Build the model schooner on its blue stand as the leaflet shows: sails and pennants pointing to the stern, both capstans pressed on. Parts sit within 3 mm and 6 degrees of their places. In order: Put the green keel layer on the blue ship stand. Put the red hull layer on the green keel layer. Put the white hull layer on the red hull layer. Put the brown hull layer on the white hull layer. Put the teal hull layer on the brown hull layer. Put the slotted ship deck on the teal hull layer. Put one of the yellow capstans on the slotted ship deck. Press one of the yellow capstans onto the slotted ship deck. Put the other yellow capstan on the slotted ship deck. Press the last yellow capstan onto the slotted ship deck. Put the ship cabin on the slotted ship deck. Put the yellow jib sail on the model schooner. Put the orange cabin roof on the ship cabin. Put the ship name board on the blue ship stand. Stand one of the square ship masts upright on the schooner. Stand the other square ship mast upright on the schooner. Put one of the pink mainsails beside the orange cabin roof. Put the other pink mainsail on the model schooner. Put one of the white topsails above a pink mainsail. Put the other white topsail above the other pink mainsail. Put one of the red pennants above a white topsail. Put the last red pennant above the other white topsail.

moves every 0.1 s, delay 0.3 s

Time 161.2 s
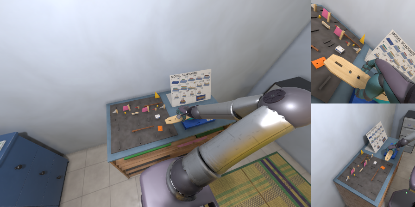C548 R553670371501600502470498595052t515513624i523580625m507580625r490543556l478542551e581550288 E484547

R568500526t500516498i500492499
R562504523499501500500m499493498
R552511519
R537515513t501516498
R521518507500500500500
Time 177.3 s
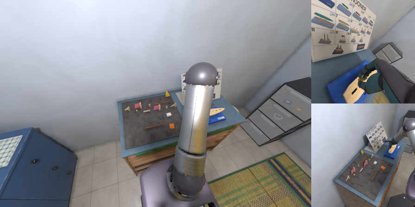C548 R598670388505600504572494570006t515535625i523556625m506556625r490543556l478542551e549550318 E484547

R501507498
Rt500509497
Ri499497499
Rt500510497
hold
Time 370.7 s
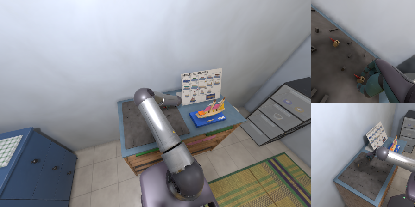C548 R527694415499600504474496597013t515527624i516567625m507543574r490540566l479539560e488589336 E484547

Rt500504500i500495500
Rt500506500i500495500
Ri500495500
Rt500505500
Rt500503499i501496499
Rt501509497i502491497m500500498r500500498l500500498
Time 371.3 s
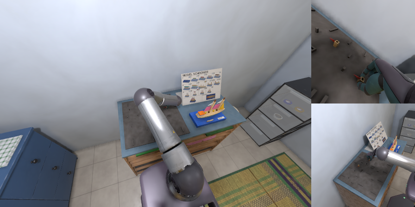C548 R526694415499600504474496597003t515533625i516559626m507543574r490540566l479539560e488589335 E484547

Rt501515494i503485494m500500497r500500497
R501500498t501517494i502484494m500500497r500500497l501500497
R501494498t501517494i502483493m500500497r500500497
R501488498t502517494m500500497r500500497l501500498e500500500
R501480498m500500497r500500497l500500498e500495498
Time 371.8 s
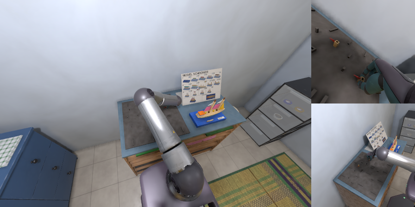C548 R526694415499600504474496597001t515535624i516557625m507544571r490540563l479539558e488589335 E484547

R501475498i503484494m500500497r500500497l500500498e500492497
R506472497e503490498
R514471495m500500497r500501497l500501498e507489499
R529470490e514488502
R543467485m500500497l500501498e520487505
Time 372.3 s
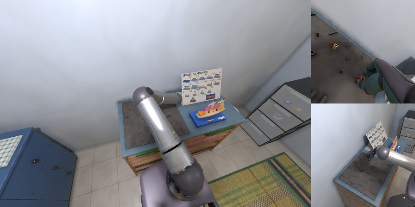C548 R527686415499600504474495597001t515535624i516557625m507544567r490540559l479539554e488584333 E484547

R554464482e525486507
R558463480500499500500m500501498r499501499l500501499e528486507
R560462480e530487507
R561462480500499499500e532489507
R560462480t503516494r500501499l500501499e532490507
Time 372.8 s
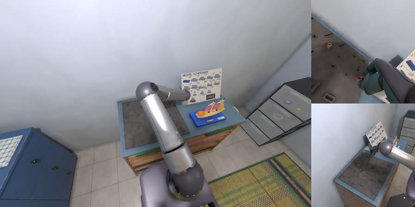C548 R542673410499600505474495596001t515535624i516557625m507544563r490541557l479541552e494577333 E484547

R560462479e533490506
R560462479e534492506
R560462479e535493506
R560462480500500499500e536495506
R560462480e537496505
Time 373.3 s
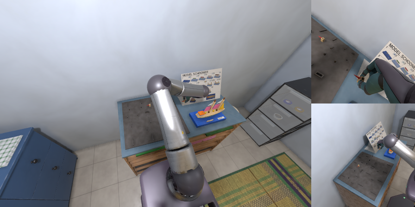C548 R565658402500600505473495596001t516535624i516558625m507545563r490542556l478542551e507569334 E484547

R560462480e538498505
R560462479e540499504
R560462479501500499500e541500503
R559464479e542502502
R553473481e539505503
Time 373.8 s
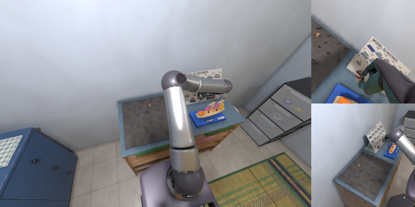C548 R589643395501600505473496596001t516535624i516558625m507545563r490542556l478542551e522565335 E484547

R544486484
R529501489
R515510494
R505511497
hold
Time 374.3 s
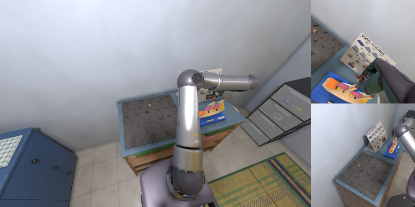C548 R608633389501600505473495596001t516535624i516558625m507545563r490542556l478542551e537565335 E484547

hold
hold
hold
hold
hold
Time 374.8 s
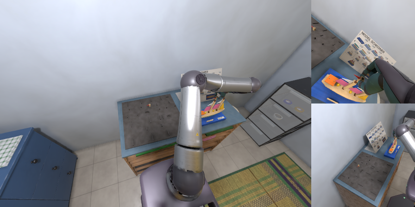C548 R610636389501600506473495596001t516535624i516558625m507545563r490542556l478542551e538566335 E484547

hold
R499500498
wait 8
R500502498502500499500
R500503498503500499500
R500505498
R500506498502500500500
R500506499
R500506499
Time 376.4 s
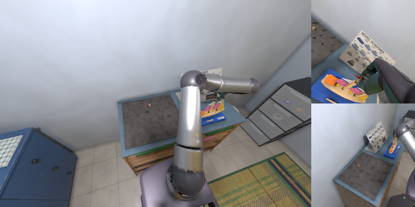C548 R610637389502600508473493596001t516535624i516558625m507545563r490542556l478542551e538566335 E484547

Rt503515495i502483493r500501500
hold
hold
hold
R499505498
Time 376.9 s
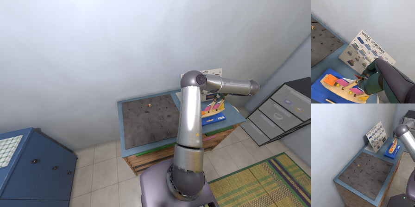C548 R610639389502600509473492596001t517535624i516557625m507545563r490543556l478542551e538566335 E484547

R499509498
R499512499501501500500
R500511499
R500508498
hold
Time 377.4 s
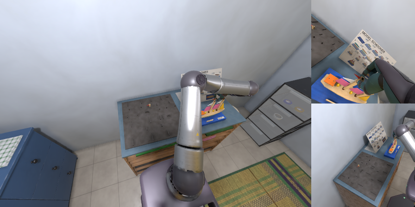C548 R610641389502600509473492596001t517535624i516557625m507545563r490543556l478542551e539567335 E484547

hold
Rt500516495
hold
hold
Rt501515495
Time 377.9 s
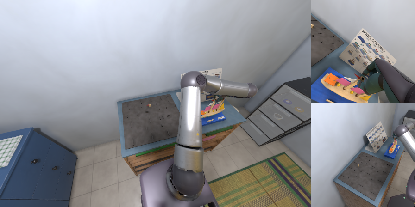C548 R610642389502600509474491596001t517535624i516557625m507545563r490543556l478542551e539567336 E484547

R500500499t500507498i501492498e497508506
R500499499t500499500i500501500
R500498499t500498500i500502500
R499496499t500496500i499504500
R497487499t500493500i499507500m500499503r500499502l500499502
